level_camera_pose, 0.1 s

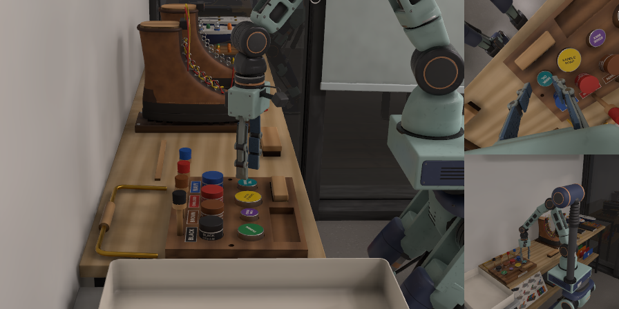R 42 608 1486, 0 100 0, -41 0 -91, 53. Base. Camera 687, 0 37 93, 100 -1 0
R510652622500600500459500409053 B500500500

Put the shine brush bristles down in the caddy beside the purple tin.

R512648631500600500448500415053
